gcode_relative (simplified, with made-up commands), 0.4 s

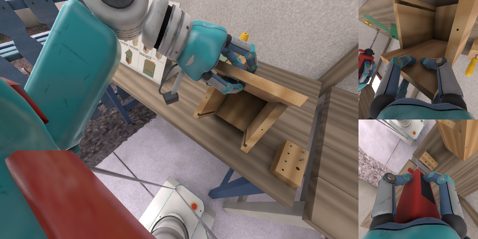R 329 -188 1171, -1 2 -100, 99 -17 -1, 34, tips 0 -25 122, 22 0 122, 0 23 122, -26 0 122. L 362 61 1086, 51 -71 -49, -2 56 -83, 17, tips 0 14 121, 15 0 123, 0 -16 122, -16 0 122. Base. Head 35 55. Camera 135 41 1226, 47 33 -82, 57 -82 0

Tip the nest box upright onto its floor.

T1 G91 G1 X0.3 Y0.0 Z-0.1 A0.0 B0.0 C0.0 S19.5
T2 G91 G1 X17.5 Y3.4 Z13.5 A1.7 B11.7 C-3.9 S2.5
